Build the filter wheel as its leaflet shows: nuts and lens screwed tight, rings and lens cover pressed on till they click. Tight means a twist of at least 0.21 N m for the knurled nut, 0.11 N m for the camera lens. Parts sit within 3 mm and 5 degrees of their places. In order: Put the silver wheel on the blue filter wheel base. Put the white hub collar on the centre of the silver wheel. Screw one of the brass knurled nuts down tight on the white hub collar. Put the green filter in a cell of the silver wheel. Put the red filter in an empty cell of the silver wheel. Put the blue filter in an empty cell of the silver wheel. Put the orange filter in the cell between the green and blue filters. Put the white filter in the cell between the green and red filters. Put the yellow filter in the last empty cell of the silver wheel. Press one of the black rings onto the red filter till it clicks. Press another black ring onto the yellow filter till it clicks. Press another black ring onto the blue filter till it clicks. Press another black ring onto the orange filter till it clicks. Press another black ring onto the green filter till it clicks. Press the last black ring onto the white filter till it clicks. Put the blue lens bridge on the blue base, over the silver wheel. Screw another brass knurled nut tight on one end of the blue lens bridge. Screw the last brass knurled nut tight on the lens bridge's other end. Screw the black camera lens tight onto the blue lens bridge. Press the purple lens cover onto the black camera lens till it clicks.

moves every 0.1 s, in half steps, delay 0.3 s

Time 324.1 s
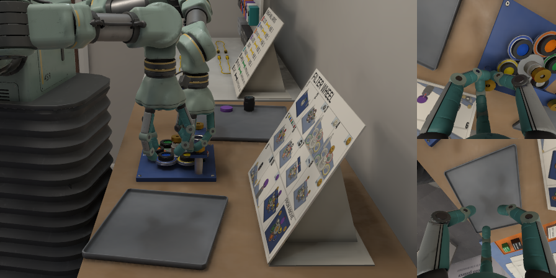C519 R478602530500600500554500416046t500469646i527516647m473515646e420537492 L493622584499600499420500560007t500513646i508505641m508491636e486542652

L499498503t500486493m497511500
Lt500486493
Lm498512499
L499498503500500500500i487499495
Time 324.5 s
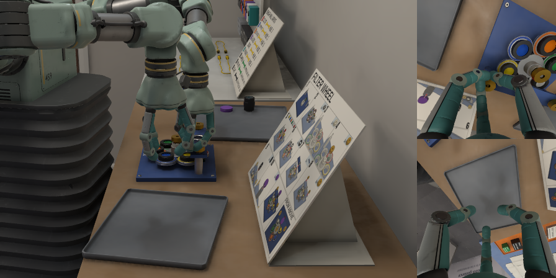C519 R478602530500600500554500416046t500469646i527516647m473515646e419537492 L493622584499600499421500561005t500512646i507504641m507491637e486542652

hold
Lt500486493m499512499
Lt500485492
Lt500487493i491501495m501507499
L506500508501496497500t500495498i499497501m494503504
L517504516503492496500t500503500i506493504m488499506
L520504519503490496500t500511500i512486504m479494507
L520504519t500521500i518482504m470490508
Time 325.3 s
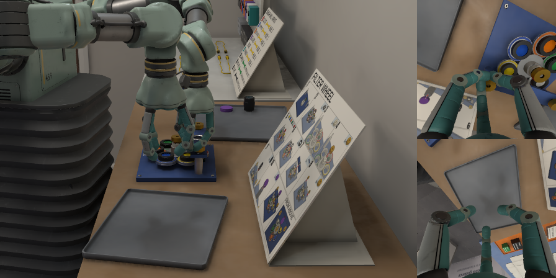C519 R478602530500600500554500416046t500469646i527516647m473515646e419537492 L493622584499600499421500561005t500512646i507504642m506491638e485542652

L515504517502492499500t500523499i517483502m461487509
L507504514502494499500t500517499i512489501m457489508
L499502507500494500500t500504500m470497503
Lt500497500m493503500
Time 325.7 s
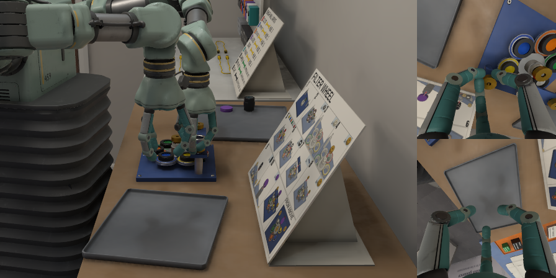C519 R478603529500600501554501416046t500469646i527516647m473515646e419537492 L495621585500600499419501558027t500527647i520491646m498484640e486542653

L493496499500496500500m504505500
L496496500500494500500t500498500m508504500
L498498501500466500500
L500498504500426500500m503501500
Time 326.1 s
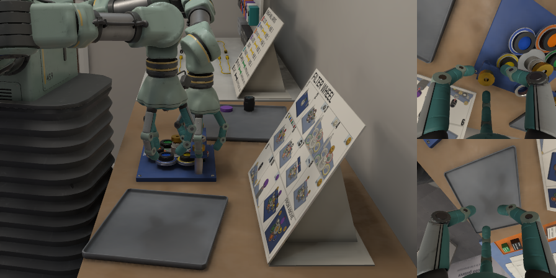C519 R478602530500600500554500416046t500469646i527516647m473515646e419537492 L496622586500600500417500556057t500535646i529483646m464480646e486542653

L500498504500388500500
L497496504500366500500
L496496502500356500500
L495496503500352500500
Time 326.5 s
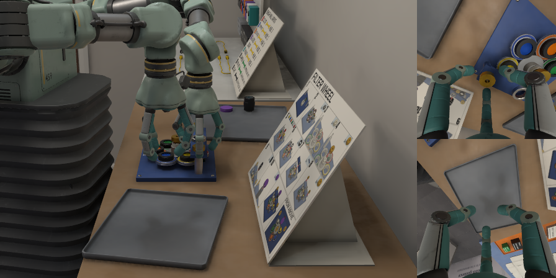C519 R478602530500600500554500416046t500469646i527516647m473515646e419537492 L496622586500600500406500535052t500534646i529483646m470483646e486542653

L495498503500352500500
L497496504499350498500
L499498503499350498500
L499498503499350498500
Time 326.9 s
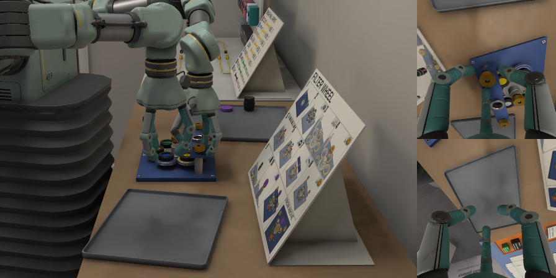C519 R478603530500600500554500416046t500469646i527516647m473515646e419537492 L496622586500600500410500456052t500534646i529483646m471483647e486543653

L499498503498350501500
L499498503498350501500
L497496504498350501500
L497496504500352500500
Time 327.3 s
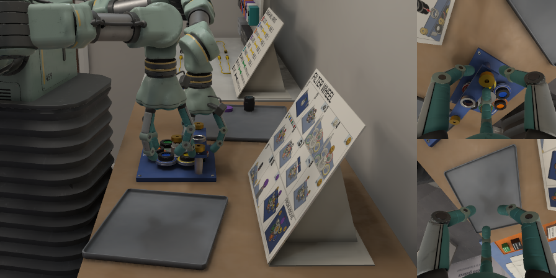C519 R478602530500600500554500416046t500469646i527516647m473515646e419537492 L496622586501600500474500403052t500534646i529483646m471483647e487544654

L499496503500352500500
L499498503500350500500
L498498501500350500500
L496498502500350500500
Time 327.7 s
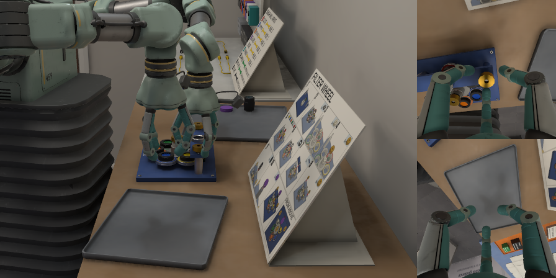C519 R478602530500600500554500416046t500469646i527516647m473515646e419537492 L496622586500600500564500423052t500534646i529483646m471483647e487546654

L496498502500350500500
L497498504500350500500
L499498503500352500500
L497498504500352500500e504526500
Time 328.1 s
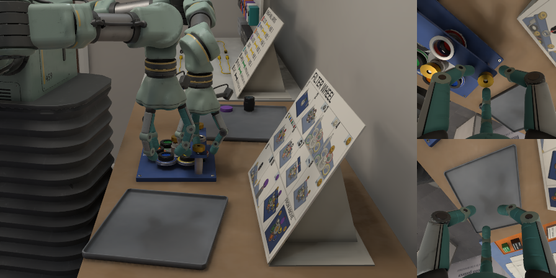C519 R478602530500600500554500416046t500469646i527516647m473515646e419537492 L496622586500600500599500488052t500534646i529483646m471483647e488548655

L499498503500350500500
L496496502500350500500
L499498503500350500500
L499498503500352500500
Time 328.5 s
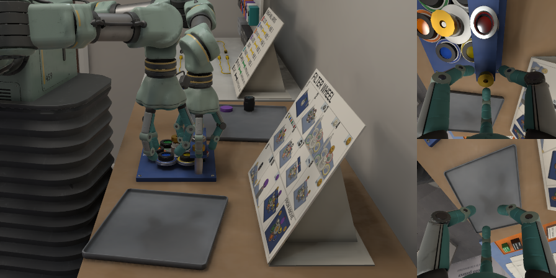C519 R478602530500600500554500416046t500469646i527516647m473515646e419537492 L496622586500600500575500567052t500534646i529483646m471483647e488551655

L499498503499384498500
L496498502499430498500
hold
hold
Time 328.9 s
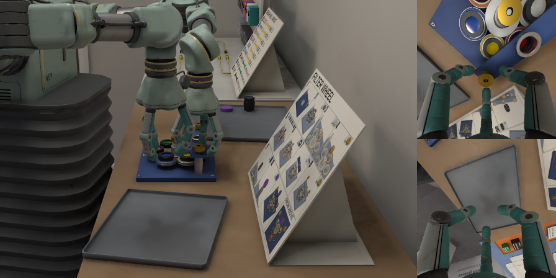C519 R478602530500600500554500416046t500469646i527516647m473515646e419537492 L496622586500600500491500600052t500534646i529483646m471483647e489554656

hold
hold
L499496503500502500500t500496500i496502500m504502500
hold
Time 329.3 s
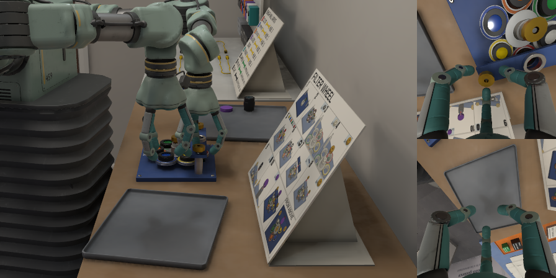C519 R478602530500600500554500416046t500469646i527516647m473515646e419537492 L496622586501600500478500598052t500534646i529483646m471483647e489555656

L499496503500504500500t500496500i496503500m504502500
Lt500496500i496503500m504503500
L497498504498504501500t500496500i496503500m504503500
L497498504498504501500t500496500i496502500m504503500
L497498504500504500500t500496500i496502500m504502500
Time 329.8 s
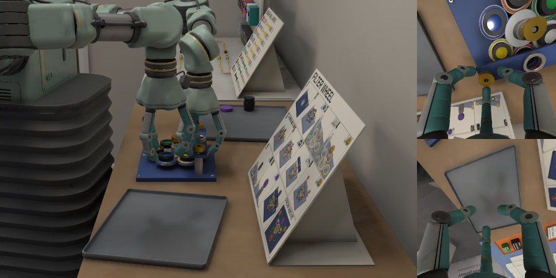C519 R478602530500600500554500416046t500469646i527516647m473515646e419537492 L496622586501600500480500598042t500529646i525486646m475485646e489555656

L499498503500504500500t500496500i496502500m504502500
Lt500496500i496502500m504502500
L498498501500510500500t500496500i496502500m504502500
L499498503500544500500t500496500i500500499m504502500
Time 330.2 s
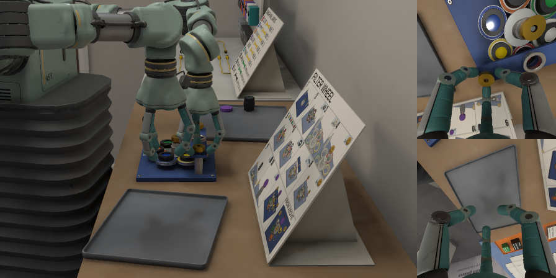C519 R478602530500600500554500416046t500469646i527516647m473515646e419537492 L496622586500600500482500598033t500525646i521488647m479488647e489555656

L499498503500586500500t500501500i501500500m504502500
L497498504500620500500t500495498i493505497m507504497
L496498502500638500500t500490496i484510493m513507493
L495498503500646500500t500485494i479513489m518510489
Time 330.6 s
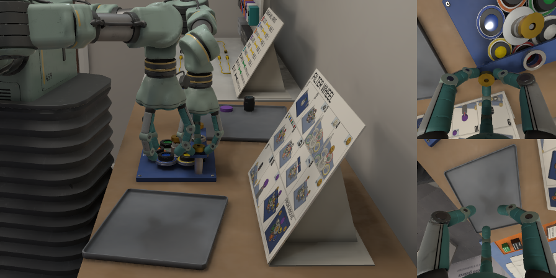C519 R478602530500600500554500416046t500469646i527516647m473515646e419537492 L496622586500600500502500600028t500522647i520488647m482490647e489554656

L497498504500650500500t500491496i487509493m513505493
L497498504499650498500t500490495i486510492m515506492
L497498504500650500500t500489494i484512491m518507490
L499496503500650500500t500487494i483513490m520508489
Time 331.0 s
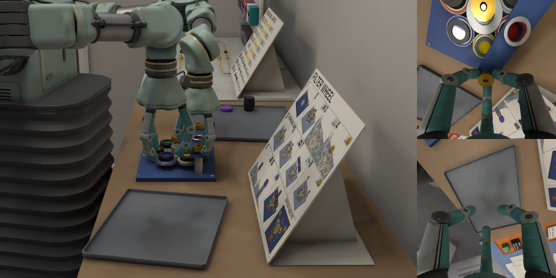C519 R478603530500600500554501416046t500469646i527516647m473515646e419537492 L496622586500600500566500575024t500520646i517488646m483493646e488551655

L500496504500650500500
L500496504499650498500m520507489
L500496504499650498500
L500496504499650498500
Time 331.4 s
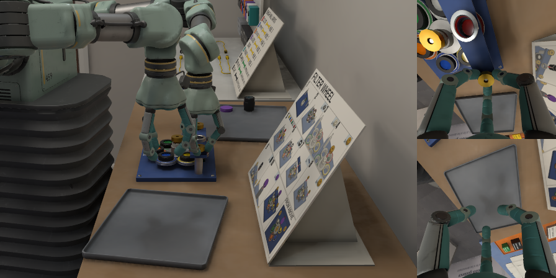C519 R478602530500600500554500416046t500469646i527516647m473515646e419537492 L495622586500600500599500488024t500520645i517488646m483493646e488548654

L500496504500650500500
L502496504500648500500i484514490m519506490
L502498504500648500500m520506489
L502498504499650498500
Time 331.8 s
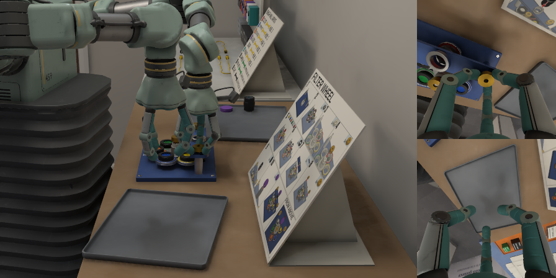C519 R478602530500600500554500416046t500469646i527516647m473515646e419537492 L495622586500600500565500424024t500520646i517488646m483493646e487546654

L502496504499650498500
L502496504499650498500
L503498501500650500500
L503498501500650500500
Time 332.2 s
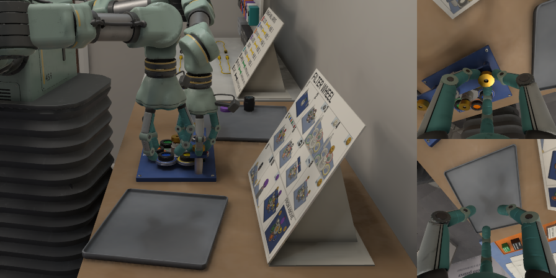C519 R478602530500600500554500416046t500469646i527516647m473515646e419537492 L495622586500600500485500401023t500520646i517489646m483492646e486544653

L503498501500650500500
L501498502500650500500
L500498500500650500500
L500498500500650500500
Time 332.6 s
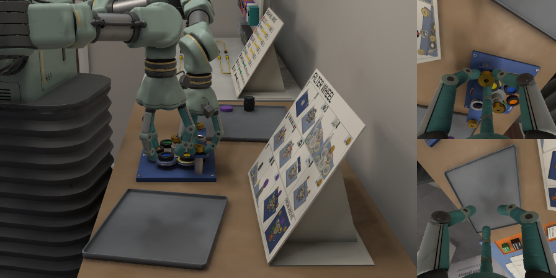C519 R478602530500600500554500416046t500469646i527516647m473515646e419537492 L495622586500600500411500455023t500520646i517489646m483492646e486542653

L500498500500644500500
L500498500500604500500
hold
L498498501499520498500
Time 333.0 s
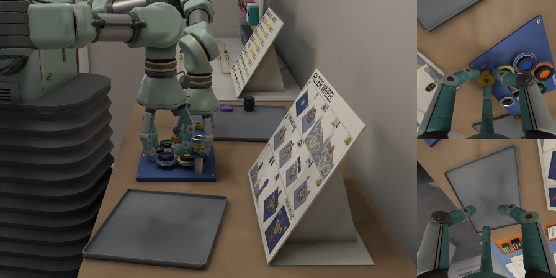C519 R478603530500600500554500416046t500469646i527516647m473515646e419537492 L496623586500600501407500537023t500520646i518489646m483492646e486542653

Lt499487494m519506491
hold
hold
Lt500493497i491506496m510503496
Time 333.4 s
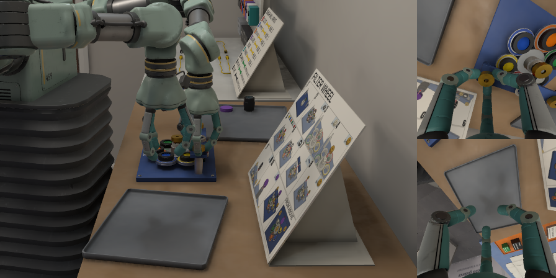C519 R478602530500600500554500416046t500469646i527516647m473515646e419537492 L496623586500600501419500559023t500520646i518490646m483492646e485541652

L498498501498490501500t500499500i499500500m501500500
L498496501498452501500t500502500i501499500m499499500
L498498501498408501500t500503500i502499500m498499500
L498498501500372500500i502499499m497499499
L498498501500356500500t500502500
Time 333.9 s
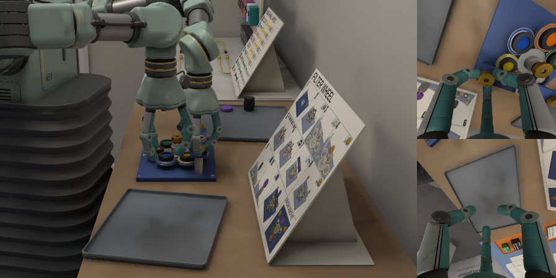C519 R478602530500600500554500416046t500469646i527516647m473515646e419537492 L496622586500600500418500557025t500521646i519489647m483492646e486541653

L496496502500352500500m498500500
L497496504499350498500t500500499
L497496504499350498500
L497496504500350500500t500499500
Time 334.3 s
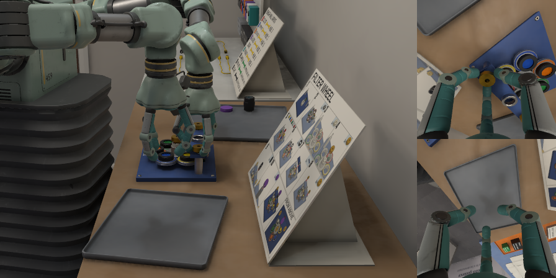C519 R478603530500600500554501416046t500469646i527516647m473515646e419537492 L496622586500600500400500491031t500524646i521488646m480490645e486542653

L499498503500350500500t500501501i501499501m499498501
L499498503500350500500m499498500
L499498503499350498500e505520502
L496496502497352499500t500501500m499499500
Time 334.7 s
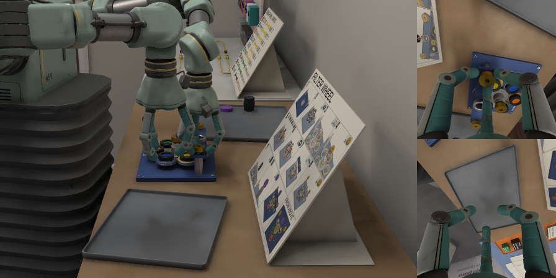C519 R478602530500600500554500416046t500469646i527516647m473515646e419537492 L496622586500600500441500419032t500524646i521488646m479490646e486543653

L497498504498352501500
L497498504498352501500
L499498503500350500500
L498498501500350500500m499499500
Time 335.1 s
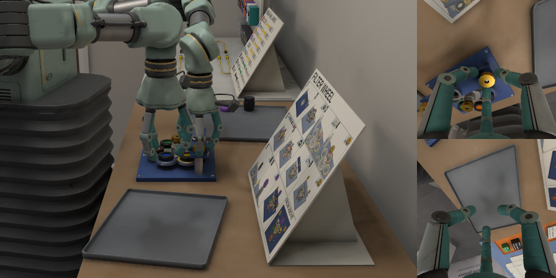C519 R478602530500600500554500416046t500469646i527516647m473515646e419537492 L496622586500600500522500403034t500525646i522487647m478488646e487545654

L498498501500350500500
L497498504500350500500
L497498504500350500500
L497498504500350500500i501500500
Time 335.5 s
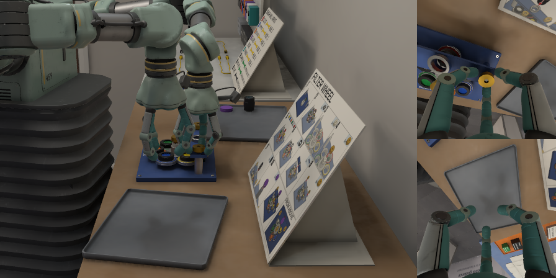C519 R478602530500600500554500416046t500469646i527516647m473515646e419537492 L496622586500600500588500453035t500526646i522487647m478487646e487547655

L496498502500350500500
L499498503500350500500
L498498501500350500500i500499500
L499498503499352498500
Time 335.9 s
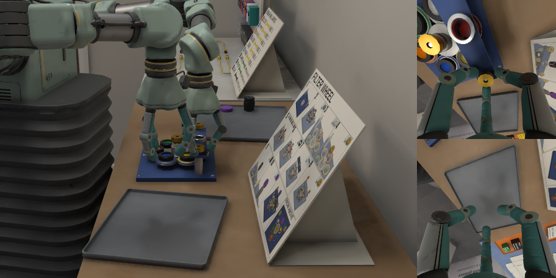C519 R478602530500600500554500416046t500469646i527516647m473515646e419537492 L496622586500600500589500545036t500526646i522488646m477487646e488550655

L497498504500352500500
L497496504499358498500
L499496503498398501500
L498498501497444499500
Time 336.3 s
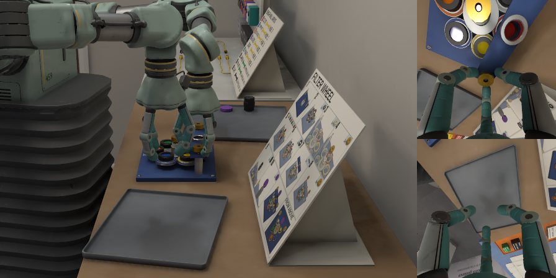C519 R478603530500600500554500416046t500469646i527516647m473515646e419537492 L496622586500600500525500597036t500526646i522487647m477487646e489553656

L499498503500480500500
hold
hold
hold
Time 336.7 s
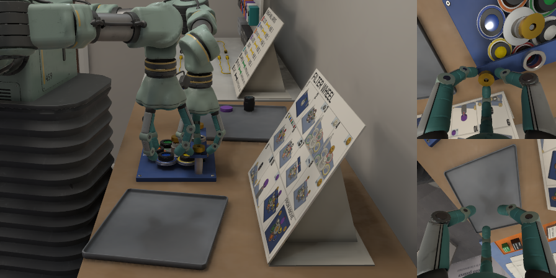C519 R478602530500600500554500416046t500469646i527516647m473515646e419537492 L496622586500600500481500598036t500526646i523487646m477487646e489555656

Lt500496500i496502500m504502500
L496498502500502500500
L496498502500504500500t500496500i496502500
L497498504500512500500t500496500i496503500m504502500
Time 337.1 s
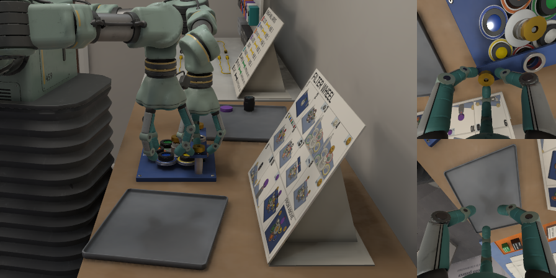C519 R478602530500600500554500416046t500469646i527516647m473515646e419537492 L496622586500600500480500598033t500524646i521488646m479488646e489555656

L499498503500548500500t500501500i500501500m504502500
L499498503500590500500m504502500
L499498503500626500500t500496499i496504498m503502498
L497498504500642500500t500490496i488508494m510506494
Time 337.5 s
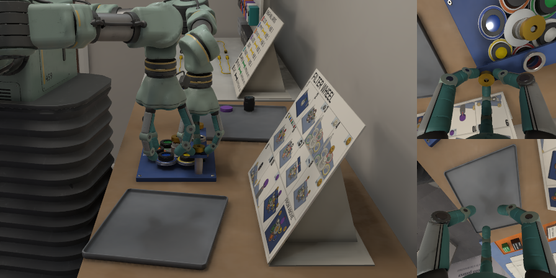C519 R478602530500600500554500416046t500469646i527516647m473515646e419537492 L496622586500600500488500599028t500522647i519488647m482489647e489554656

L497498504500648500500t500485494i481512490m517509490
L497498504500650500500
L497498504500650500500t500489496i486511493m515507493
L499498503500650500500t500488494i485513491m517507491
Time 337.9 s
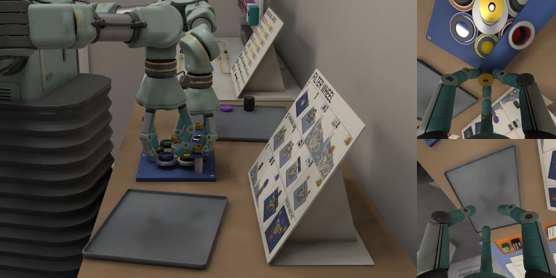C519 R478603530500600500554501416046t500469646i527516647m473515646e419537492 L496622586500600500567500574024t500520646i517487646m483492646e488551655

L499498503500650500500t500486494i484515490m519507490
L499498503500650500500
L500498504500650500500
L500498504499650498500
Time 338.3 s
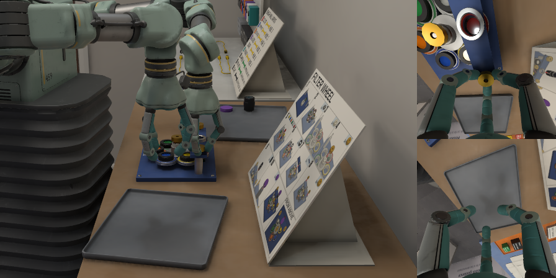C519 R478602530500600500554500416046t500469646i527516647m473515646e419537492 L496622586500600500600500498024t500519646i516487646m483492646e488548654

L500498504500650500500
L500498504500650500500
L500498504500648500500
L502498504500648500500i484515490m520506490
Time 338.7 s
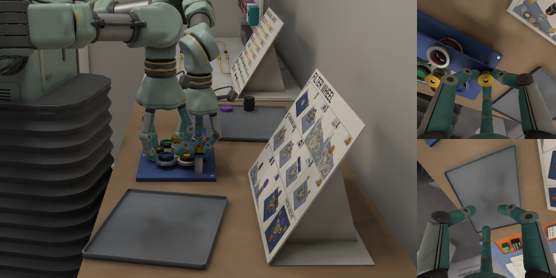C519 R478602530500600500554500416046t500469646i527516647m473515646e419537492 L495622586500600500564500423024t500519646i517487646m483492646e487546654

L502498504500650500500
L502498504500650500500
L502498504498650501500
L502498504498650501500
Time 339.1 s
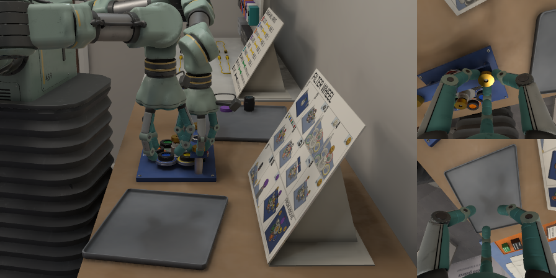C519 R478602530500600500554500416046t500469646i527516647m473515646e419537492 L495622586500600501496501400024t500520646i517488646m483491646e486544653

L501498502500650500500
L499498503500650500500i485511491m519507490
L493500508502652499500t500484492i486507492m521512489
L489500514502654499500
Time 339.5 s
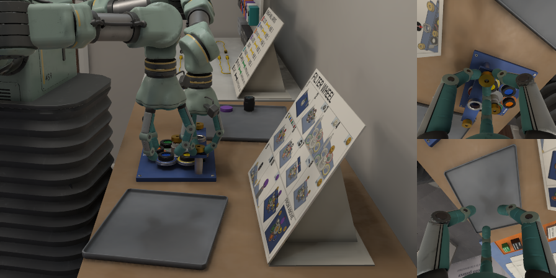C519 R478603529500600500554501416046t500469646i527516647m473515646e419537492 L496622585500600499422500437024t500522647i514494644m480489646e486543653

L495498513502652499500i485500493m515517490
L499498512502642499500
L502498513503602501500i483499492m512519491
L503498512500556500500
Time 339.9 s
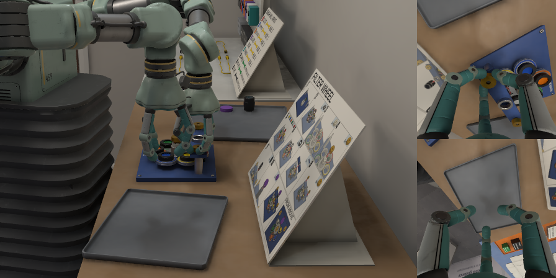C519 R478602529500600500554500416046t500469646i527516647m473515646e419537492 L495622585501600499402501519022t500519646i514500643m485483646e486542653

hold
hold
Lt501487494i482499492m512520491
hold
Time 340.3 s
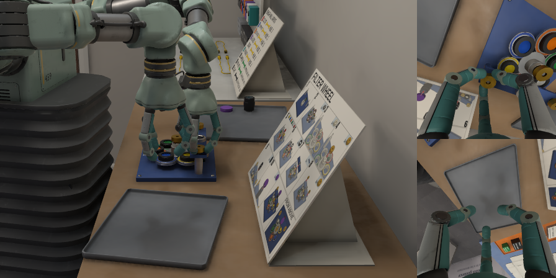C519 R478602529500600500554500416046t500469646i527516647m473515646e419537492 L495622585500600499420500560022t500519646i514499643m485484646e485541653

L499498503500500500500
hold
Lt501487494i481498492m512521491
hold
L497498504500500500500
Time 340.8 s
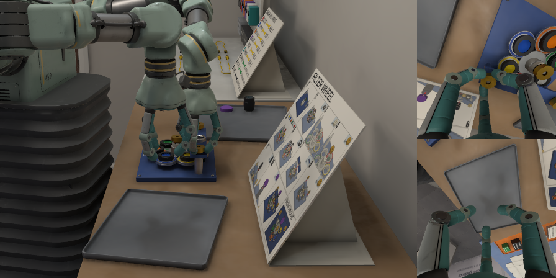C519 R478602530500600500554500416046t500469646i527516647m473515646e419537492 L495622584500600499421500561021t500520646i513499643m484484646e485541652

hold
hold
Lt501487494i484498492m514521489
hold
